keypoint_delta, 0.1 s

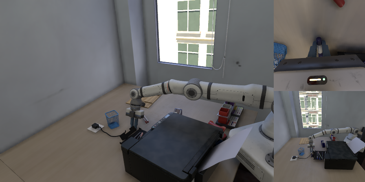R -93 769 1081, -18 94 -29, 86 0 -50, 15. Base. Camera 785, -4 43 90, 100 9 0

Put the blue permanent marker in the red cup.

R514496524505500497496500502 B500500500
